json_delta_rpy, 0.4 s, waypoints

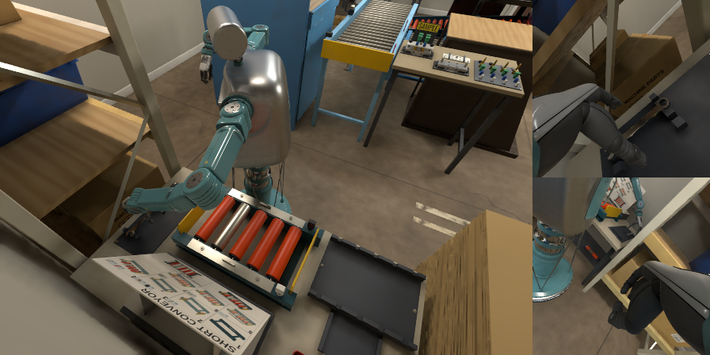R 288 -380 196, 0 0 -100, 31 95 0, 9, tips 17 30 106, 18 64 107, 7 44 75. L 467 419 58, 4 -2 -100, -88 47 -4, 96, tips 15 11 123, 21 -101 126, 4 -105 125. Base. Camera -36 974 941, -1 -65 -76, -100 0 1

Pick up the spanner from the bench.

{"right": {"thumb": {"thumb_x": 0.4, "thumb_y": 0.0, "thumb_z": 0.1}, "index": {"index_x": 0.0, "index_y": -0.1, "index_z": -0.1}, "middle": {"middle_x": 0.0, "middle_y": 0.1, "middle_z": 0.2}}, "left": {"position": {"x": -0.3, "y": 2.1, "z": -3.5}, "rotation": {"roll": 0.0, "pitch": 0.0, "yaw": 2.2}, "grip": 0.61, "thumb": {"thumb_x": 0.1, "thumb_y": -25.2, "thumb_z": 0.9}, "index": {"index_x": 0.9, "index_y": 15.5, "index_z": -0.3}, "middle": {"middle_x": 0.0, "middle_y": 22.1, "middle_z": 0.0}}, "base": {"forward": -0.2, "left": 0.1, "turn_left": 0.0}}
